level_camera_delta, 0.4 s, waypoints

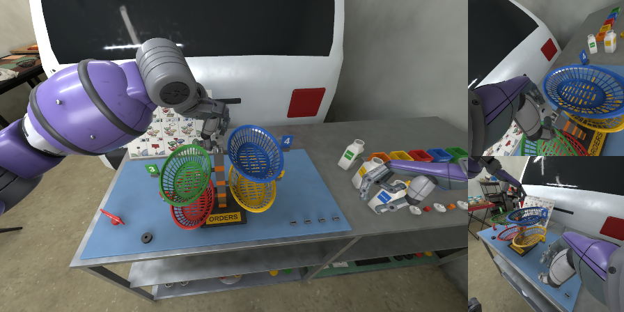R 302 332 208, -45 87 -22, -44 0 90, 17, tips 15 31 124, 24 63 125, 6 63 125, -10 40 66. L -42 285 353, -2 100 1, -41 0 -91, 17, tips 17 -24 107, 17 -68 108, 6 -45 63, -10 -43 56. Base. Head -6 44. Camera 1387, 0 69 72, 100 0 0

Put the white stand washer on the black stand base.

R500500500500500500499t500500500m500500500r500500500 L500521500500500500485t500495498i501507498m500500500r500501500 B500500500 E499500
